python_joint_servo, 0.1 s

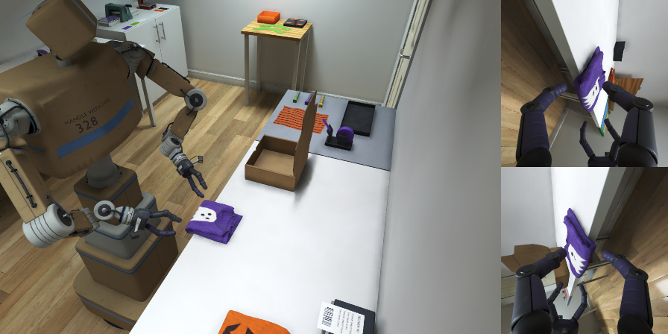R joints 55 23 -140 102 74 -46 -129, 403 -101 36, 82 40 -40, -36 -17 -91, 55, tips 0 -36 146, 0 35 146. L joints 57 21 -143 101 75 -50 -127, 407 96 38, 83 -39 -41, 37 -17 91, 56, tips 0 37 146, 0 -36 146. Torso joints 517. Base. Camera 939 -693 947, -29 71 -64, 92 39 0
right.servo_j([0.954, 0.406, -2.450, 1.773, 1.285, -0.807, -2.248])
right.gripper.move(0.055)
right.move_thumb(0.000, -0.036, 0.146)
right.move_index(0.000, 0.035, 0.146)
left.servo_j([0.987, 0.358, -2.488, 1.763, 1.304, -0.873, -2.216])
left.gripper.move(0.056)
left.move_thumb(0.000, 0.037, 0.146)
left.move_index(0.000, -0.036, 0.146)
torso.move(0.517)
base.move(0.000, 0.000, 0.000)

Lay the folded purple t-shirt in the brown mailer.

right.servo_j([0.857, 0.370, -2.412, 1.641, 1.332, -0.719, -2.266])
right.move_index(0.000, 0.036, 0.146)
left.servo_j([0.879, 0.321, -2.447, 1.625, 1.361, -0.784, -2.250])
left.move_thumb(0.000, 0.036, 0.146)
